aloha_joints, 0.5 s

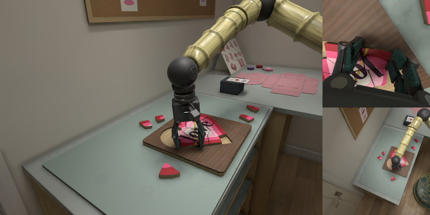R joints 121 22 61 111 117 70 -43, 623 26 51, -8 -5 -100, 88 46 -9, 65. Torso joints 521. Camera 409 546 417, 47 -78 -40, -86 -50 -4
[2.112, 0.388, 1.067, 1.930, 2.047, 1.230, -0.748, 0.58, 0.521]

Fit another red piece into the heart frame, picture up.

[2.127, 0.401, 1.070, 1.937, 2.055, 1.237, -0.740, 0.59, 0.521]
